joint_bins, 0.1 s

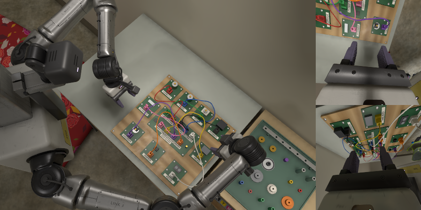R joints 90 38 -79 61 110 -102 -91, 628 -280 185, -21 37 -91, -88 -48 0, 55. L joints 108 30 -95 138 84 -65 50, 340 13 185, 20 -37 -91, -88 -48 0, 55. Torso joints 225. Base. Camera 329 -403 1185, 12 33 -94, 95 -31 1

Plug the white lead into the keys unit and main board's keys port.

done
